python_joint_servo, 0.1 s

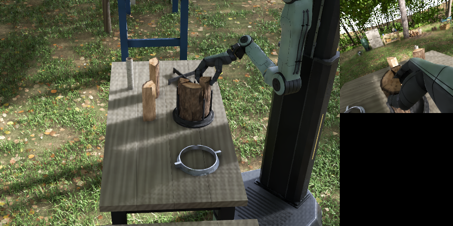R joints 114 -10 108 59 -91 -17, 167 -350 223, 74 21 -64, 27 -96 -1, 46, tips 19 23 149, 27 88 150, 5 88 150, -16 80 145. Torso joints 756. Base. Camera 1647 841 1412, -58 -56 -59, -69 72 0
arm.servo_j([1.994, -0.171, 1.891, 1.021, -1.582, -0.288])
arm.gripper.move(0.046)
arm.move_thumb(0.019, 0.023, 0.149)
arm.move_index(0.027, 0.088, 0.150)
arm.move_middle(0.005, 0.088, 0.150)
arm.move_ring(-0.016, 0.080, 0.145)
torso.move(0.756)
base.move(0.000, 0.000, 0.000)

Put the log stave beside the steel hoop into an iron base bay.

arm.servo_j([1.992, -0.170, 1.854, 1.018, -1.558, -0.319])
arm.gripper.move(0.031)
arm.move_thumb(0.023, 0.053, 0.142)
arm.move_index(0.026, 0.070, 0.146)
arm.move_middle(0.006, 0.077, 0.147)
